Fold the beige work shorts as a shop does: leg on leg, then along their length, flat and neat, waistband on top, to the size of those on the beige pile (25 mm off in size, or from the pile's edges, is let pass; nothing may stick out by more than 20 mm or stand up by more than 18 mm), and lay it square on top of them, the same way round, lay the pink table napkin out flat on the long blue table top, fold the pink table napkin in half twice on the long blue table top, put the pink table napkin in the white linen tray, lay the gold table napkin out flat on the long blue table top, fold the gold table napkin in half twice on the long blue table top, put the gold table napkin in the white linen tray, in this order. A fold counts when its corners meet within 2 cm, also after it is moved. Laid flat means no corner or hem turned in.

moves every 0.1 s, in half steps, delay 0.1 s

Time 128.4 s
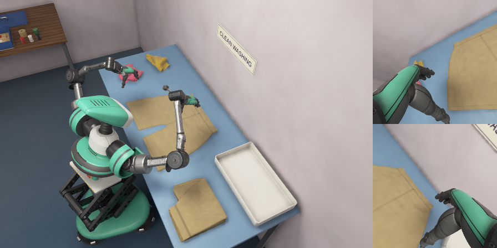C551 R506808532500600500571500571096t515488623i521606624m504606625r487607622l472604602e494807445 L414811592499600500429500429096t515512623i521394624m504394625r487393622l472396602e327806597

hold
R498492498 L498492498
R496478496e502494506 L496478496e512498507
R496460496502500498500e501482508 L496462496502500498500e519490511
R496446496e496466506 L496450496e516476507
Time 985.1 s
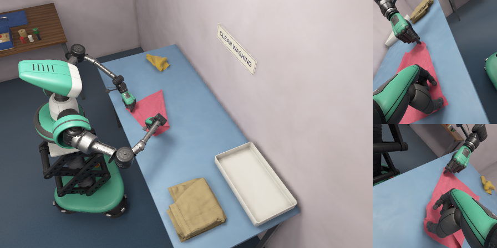C551 R447870540501600499438501578020t515523624i515572626m506544574r490540566l478539560e423817452 L404875591499600501434498575020t515477624i515429625m507456574r490460566l479461560e321799649

hold
L500502500
L500504500
L500506500
L500508500
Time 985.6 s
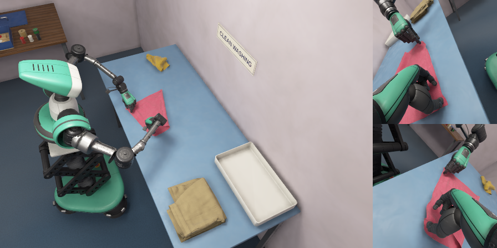C551 R447870540501600499438501578020t515523624i515572626m506544574r490540566l478539560e423817452 L404876591500600501434499575020t515477624i515429625m507456574r490460566l479461560e321799649

hold
hold
Lt500496499i500504499m500500499r500499499l500500499
Lt501492499i501508499m500500497r500500497l501500497
hold
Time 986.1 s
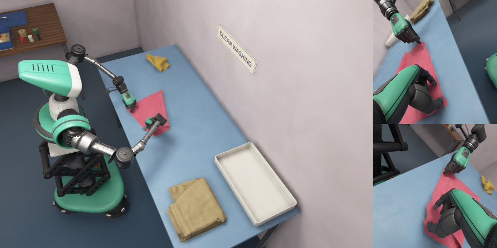C551 R447870540501600499438501578020t515523624i515572626m506544574r490540566l478539560e423817452 L404876591500600501434499575017t515476624i515431625m507456573r490460565l479461559e321799649

Lt500495499m500500497r500500497
Lt500498500i500502500m500500497r500500497l500500498
Lt499500500m500500497l500500498
Lt499502501i499499501m500500497r500499498
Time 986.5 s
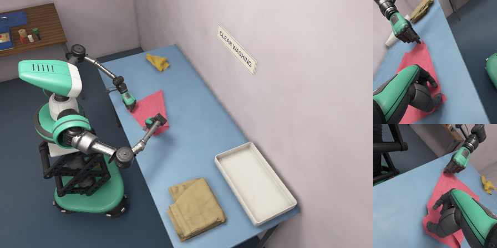C551 R447870540501600499438501578020t515523624i515572626m506544574r490540566l478539560e423817452 L404876591500600501434499575008t516470623i516437624m507456569r490460561l479461556e321799649

Lm500500499l500499499
Lm500500501r499499501l500499500
L498506502l500500501
Lt500501500i500498500m499500502r500500502l500500502
Lt500503501i500496501m499501503r500500502
Lt500504501i500494501m500501504r500499503l500500502
Li499494501r500500502
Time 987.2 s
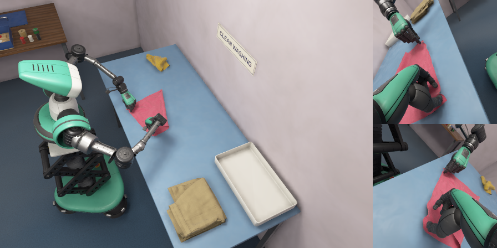C551 R447870540501600499438501578020t515523624i515572626m506544574r490540566l478539560e423817452 L404876591500600501434499575011t515472624i516436624m506457570r490459562l478460556e321799649

L498508502t500503500i499493501m500500502r500500502l500500502
R500500500 Lt500504500i499493501m500499502
Li499493501r500500502
L500506500t500501500i499496501r500501501l501501501
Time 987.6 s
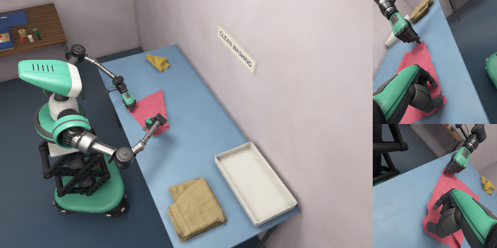C551 R447870540501600499438501578020t515523624i515572626m506544574r490540566l478539560e423817452 L404876591500600501434499575014t515475624i516434625m506457573r490459565l478460559e321799649

Lt501495499i500501500l501501500
Lt501490498i501506499m500500497r500500497l501500498
Lt501487497i501508498
Li501508498m500500497r500500497l501500497
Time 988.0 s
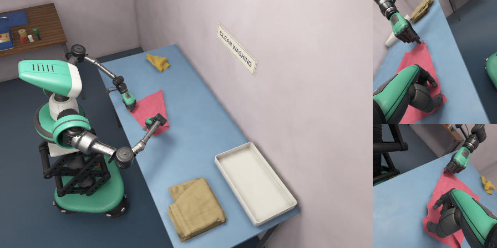C551 R447870540501600499438501578020t515523624i515572626m506544574r490540566l478539560e423817452 L404876591500600501434499575008t516470623i516436624m507456572r490460564l479461558e321799649

L498506502t501492498i501507498m500500497r500500497l500500498
Lt500497500i500503500m500500497l500500498
L498506500t500500501i500500501m500500497r500500497l500500498
Lt499502501i499498501m500500497r500500497l501499498
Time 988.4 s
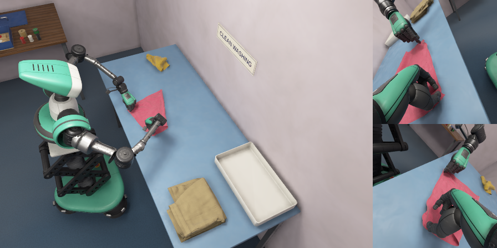C551 R447870540501600499438501578020t515523624i515572626m506544574r490540566l478539560e423817452 L404877591500600501434499575000t516462622i517443623m507456569r490460561l479460555e321800649

Lt499503502i499497502m500500497l500499498
L498508500i499496502r500499499
Lt500504502m499500500r500499501l500500501
Lt500507502i499493502m500500502r500500502l501501504
L498508502t500509502i499492502m500500507r500501506l500501503
